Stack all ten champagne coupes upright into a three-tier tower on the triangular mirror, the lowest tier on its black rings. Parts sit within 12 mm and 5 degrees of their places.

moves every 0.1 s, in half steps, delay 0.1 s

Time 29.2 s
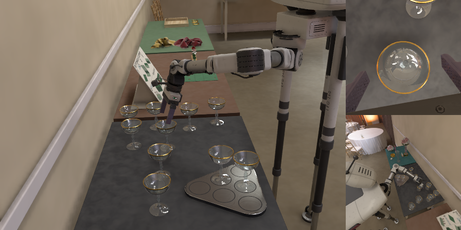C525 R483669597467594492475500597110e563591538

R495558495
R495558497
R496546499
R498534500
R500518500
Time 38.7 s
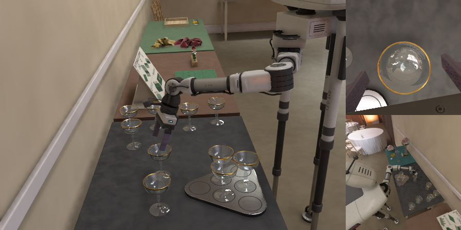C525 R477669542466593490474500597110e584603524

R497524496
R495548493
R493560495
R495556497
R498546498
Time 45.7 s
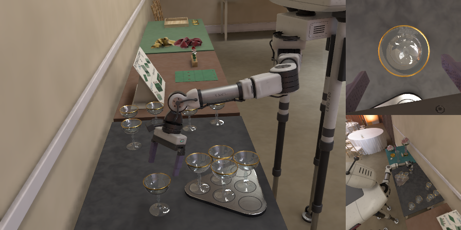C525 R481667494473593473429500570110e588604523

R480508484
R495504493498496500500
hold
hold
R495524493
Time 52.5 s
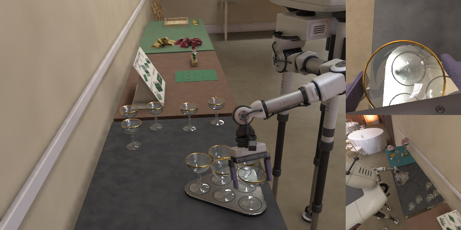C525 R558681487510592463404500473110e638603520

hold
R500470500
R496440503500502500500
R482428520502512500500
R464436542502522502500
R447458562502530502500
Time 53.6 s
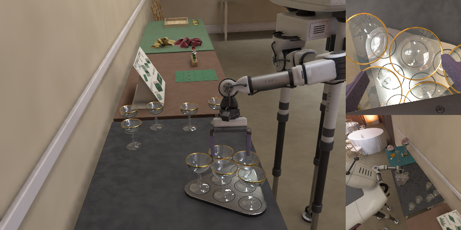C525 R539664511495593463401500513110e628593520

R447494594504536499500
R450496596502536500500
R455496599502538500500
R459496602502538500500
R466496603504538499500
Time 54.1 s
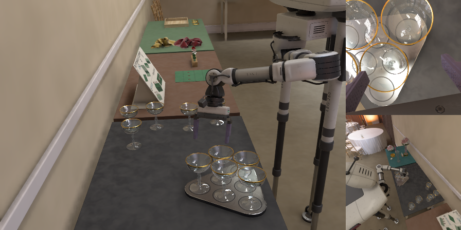C525 R526663534485594468410500543110e617593519

R470496604504536499500
R476496605502536500500
R481498608502538500500
R487500607502538498500
R491500608504538497500
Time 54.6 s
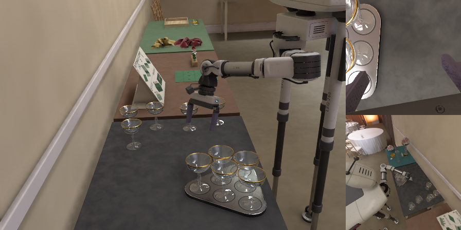C525 R519662563476594477430500571110e602592521

R497502609504538497500
R503504607502538498500
R509504608502536500500
R515506607502536500500
R519508606502538498500
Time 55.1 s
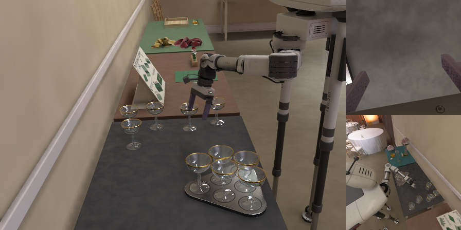C525 R518663592472595487458500591110e585593525

R525508605502538498500
R529508604502538498500
R535508603502538498500
R538508600502536498500
R542508600500536498500
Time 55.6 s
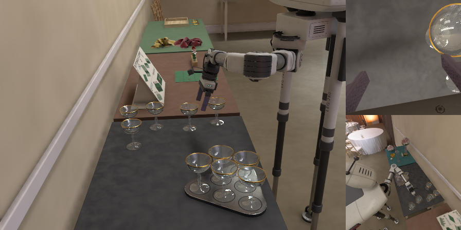C525 R525665620471596498493500600110e566594535

R546510599500538498500
R550510596499538496500
R551510592501536496500
R550508586502534498500
R542506569500528498500
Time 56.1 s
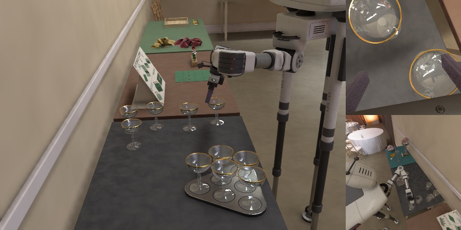C525 R538668646475596507527500596110e547595553

R533504551500522498500
R518502527
R505502507502504500500
R502500500
hold
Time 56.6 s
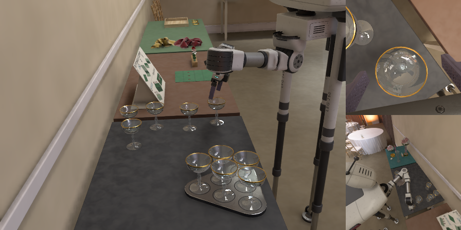C525 R545669658477597511542500591110e540596564

R500500500
hold
hold
R498500500
hold
hold
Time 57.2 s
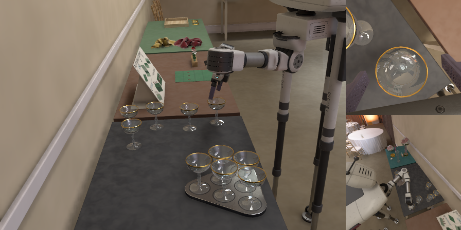C525 R545669658477597511542500591110e540597564

hold
R506524489
R508546480
R505558483
R501558494
R498550500
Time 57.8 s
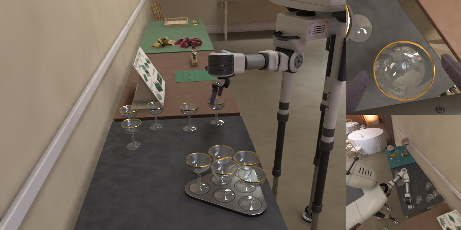C525 R546677655477597511542500591110e540601562

R498538500
R500520500
R500506500
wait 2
R500500500500500500475
hold
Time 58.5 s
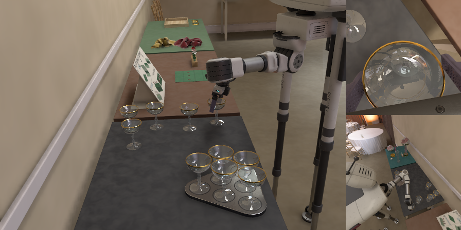C525 R546685655477597511542500591110e539606563

hold
hold
hold
hold
R500486500500498500500
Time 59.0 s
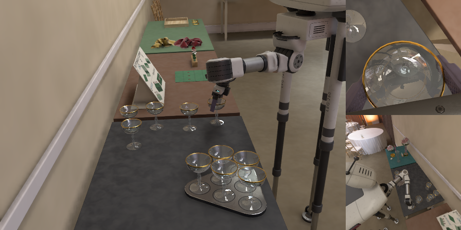C525 R546685655477597511542500591093e539606563

R500460500500494500500
R500432498500490500500
R500408498500484500500
R498396498500478500500
R498392498500476500500
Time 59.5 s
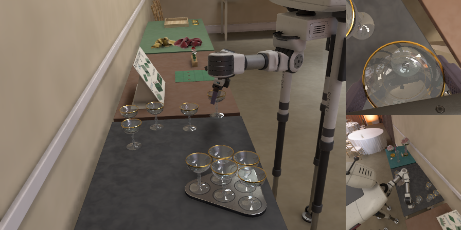C525 R546672654476597510535499594093e540599562

R497392495498476500500
R497392486498476500500
R492398471500476500500
R488408449500476500500
R485430427500476500500e556488434
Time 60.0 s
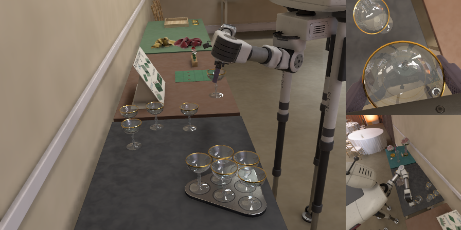C525 R545643651475597504514500599093e546584559

R484456409500476500500e565510420
R485480395500476500500e578524411
R486494391500476500500e587530413
R492498389498476500500e592534418
R496500389498476500500
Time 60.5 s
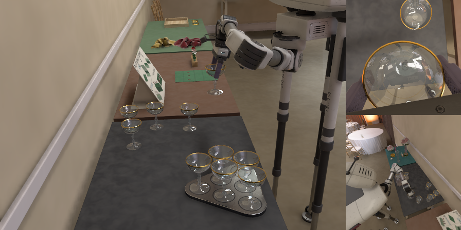C525 R541633627474597499492499600093e566586538

R500500388500476500500e620516435
R504500389500476500500e632502445
R509500390498476500500
R513504391498476500500
R515512391500476500500
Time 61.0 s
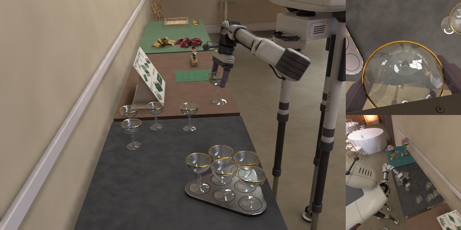C525 R542633597475597493470500595093e597592522

R519518392500476500500e626516487
R524528397500476500500e624506500
R527536401498476500500e613526502
R528548407500476500500
R529558413500476498500
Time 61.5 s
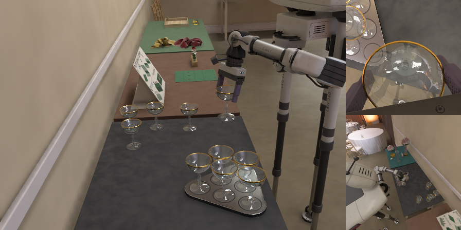C525 R548639569477597487450499586093e629600519

R529568421498476498500
R529574429498476500500
R526578438500478500500
R524578446500480500500
R518570460500482500500
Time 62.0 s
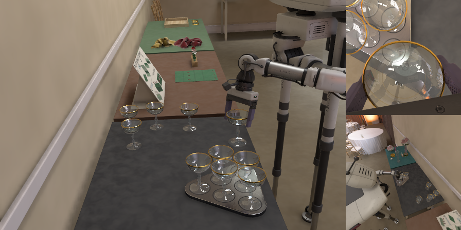C525 R555657548481597483432500573093e649613523

R513556473500486500500
R509536484500490500500
hold
R500502498
hold
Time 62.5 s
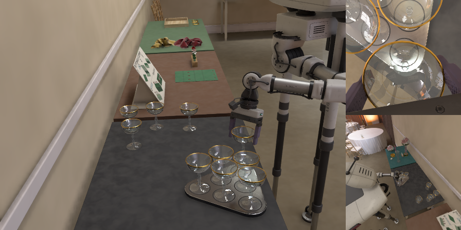C525 R559670541483597481424500565093e655619526

hold
R497514496
R496528493
R494534491
R494534489498500500500
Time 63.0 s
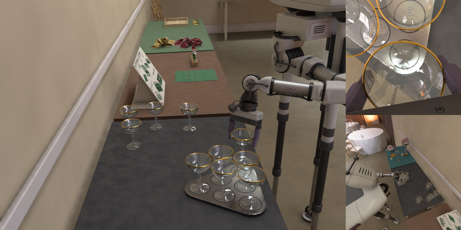C525 R558673540483597481424500565093e655621526

R494530491
R497526495
R497518496
R500512498
hold
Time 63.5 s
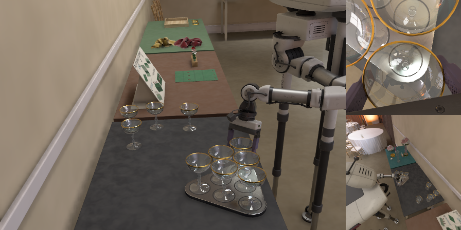C525 R557681538483597480424500565093e654624526

hold
R500502500500500500517
hold
hold
hold
hold
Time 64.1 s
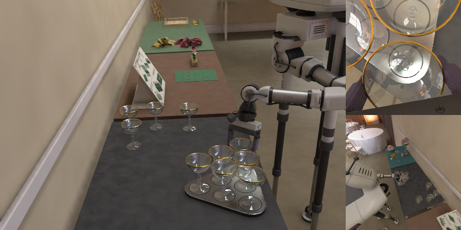C525 R557682538483597480424500565100e654624526

hold
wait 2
R500470500
R496442503500502500500
R482428520500508500500e477474486
R463432540500516500500e451474477
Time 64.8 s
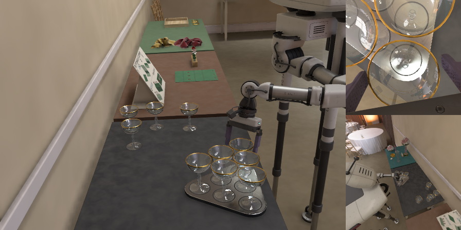C525 R556676538483596480424500565110e654621526

R447454562500522500500
R438476578498526500500
R434486587498526502500
R434490589500526502500
R438492590500526502500
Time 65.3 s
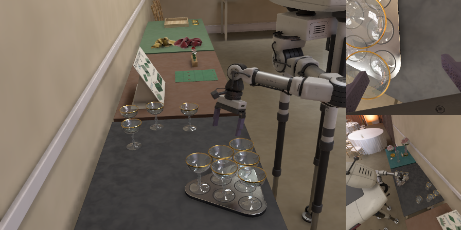C525 R543665555479596483439500579110e633616519

R443492593500528502500
R446494597500528502500
R450496598500526502500
R453498599498526502500
R457500600498526502500
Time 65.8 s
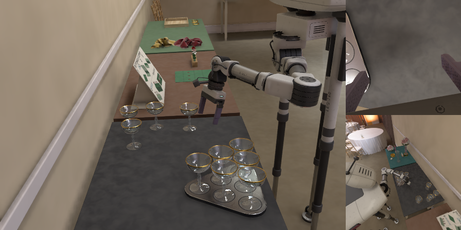C525 R527663580474596489460500592110e602614519

R461504602500526502500e395504535
R464508603500528502500e398508543
R468510604500528502500
R472512606500526502500
R475512607500526502500
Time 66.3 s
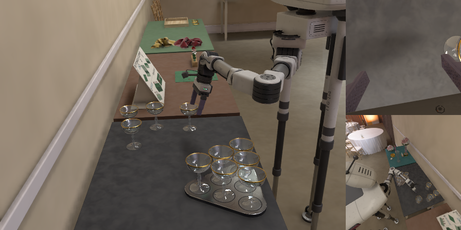C525 R517664608471595495484500599110e573613529

R478512606500526502500
R484514603502526502500
R487514596502524502500
R491510579500520502500
R495508558500514502500
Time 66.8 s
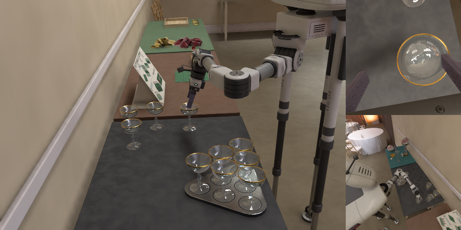C525 R511668635469595503508500600110e551614546

R498504531500508502500
hold
hold
R500500500
R500504500
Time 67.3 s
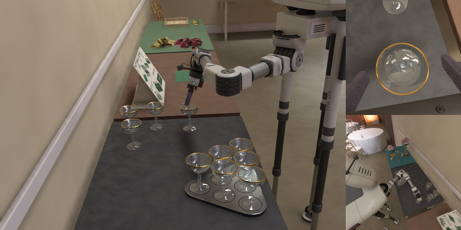C525 R511669643469595504515500599110e546615552

R499524494
R500546488
R498558490
R497558495
R498546498
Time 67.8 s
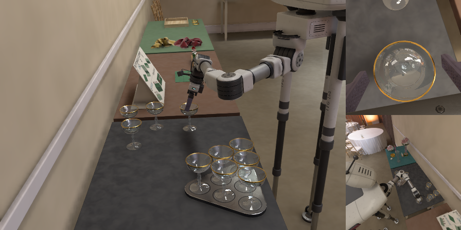C525 R510677642469595505515500599110e547619551

R498534500
R498518500
hold
R500500500
hold
R500500500500500500475
hold
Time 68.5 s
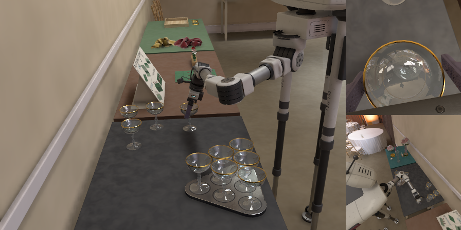C525 R510685642469595505515500599110e548623551

hold
hold
hold
hold
R500496500
R501474496500498500500
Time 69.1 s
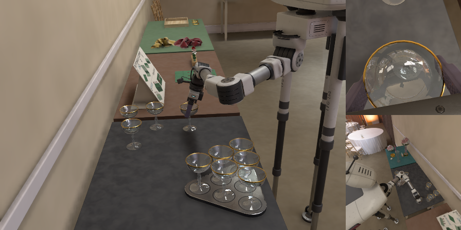C525 R510685642469595505515500599090e548623551

R503450485500494500500
R512438457500488500500
R520438429502484500500
R523444410500482500500
R525452401500482498500
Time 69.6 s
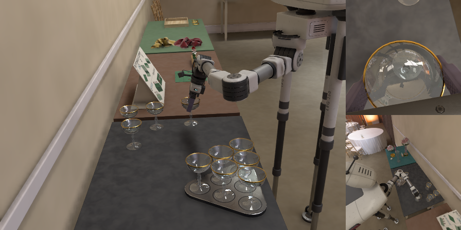C525 R512673633468595503507500600090e554617544

R527456399500480498500
R527456399500480500500
R527456399500480500500
R527458399500480500500
R527458399498482500500e600492460
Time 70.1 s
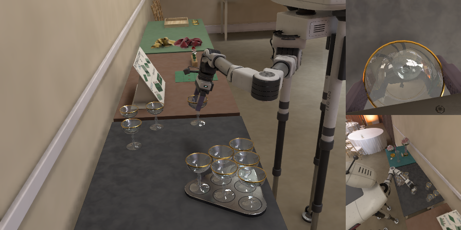C525 R519660606468595497489499599090e577610527

R527460399498482500500
R527462399500480498500
R526464397500480498500
R526466397500480500500
R528470394500480500500
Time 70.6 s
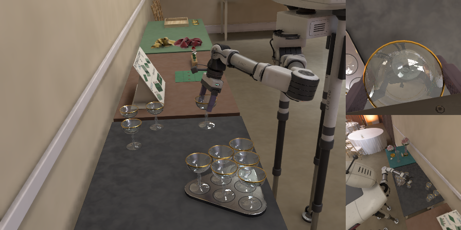C525 R527650579470595492472500596090e605608518

R530472394500480500500
R530474394498482500500
R528478394498482500500e576510505
R528480394500480500500
R529484392500480500500
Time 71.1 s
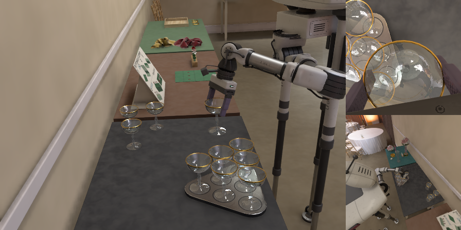C525 R534643550471595486455500590090e629609518

R529488392500480498500
R529492392500480500500
R530494394498482500500
R529498398498482500500
R524498407500484500500
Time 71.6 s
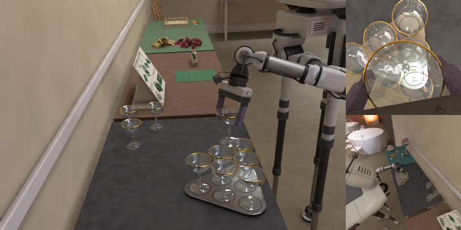C525 R542640521474595482440499580090e644610521

R520500427500486500500e513508502
R514500448498490500500
R509498472
hold
hold
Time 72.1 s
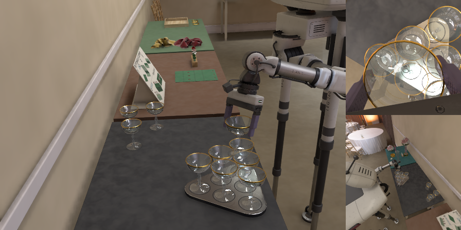C525 R547640504476595479432500573090e648611523

hold
R503512493
R505522487500498498500
R505528483
R504528487
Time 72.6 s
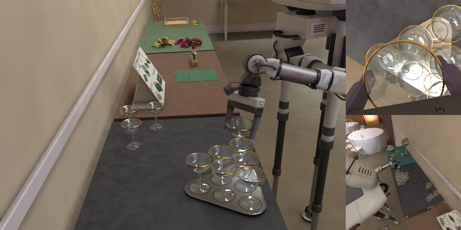C525 R548642503477595478431500573090e648612523

R505526493
R502522498
R500516500
R500512500
hold
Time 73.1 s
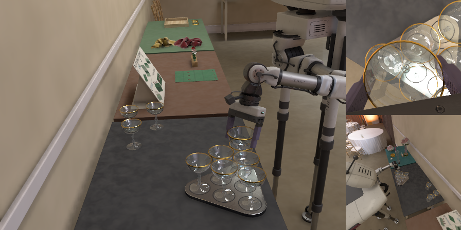C525 R549649501477595478431500573090e649615523

hold
R500500500
hold
R500500500500500500520
hold
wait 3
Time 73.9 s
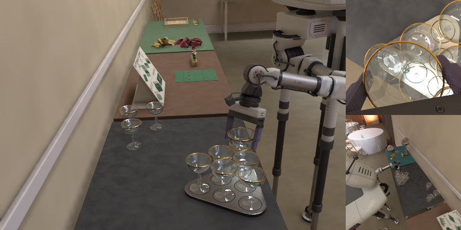C525 R549650501477595478431500573104e649616523

hold
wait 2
R500470500
R496440503500502500500
R482426520500504500500
R463428538500508500500
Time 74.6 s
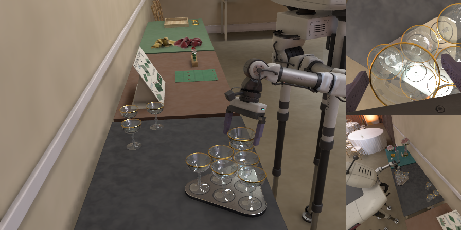C525 R548643501477595478432500573110e648612523

R442448557500510500500
R429470571500510500500
R422484577500512502500
R420490579500512502500
R420494579498512502500
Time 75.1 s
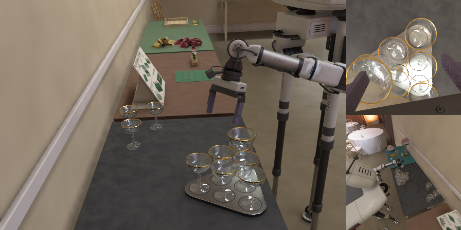C525 R533631516475595480438500579110e633603519

R420498579498512502500
R422506579500512502500e412498499
R424514577500512500500
R424522577500512500500
R424526577498512502500
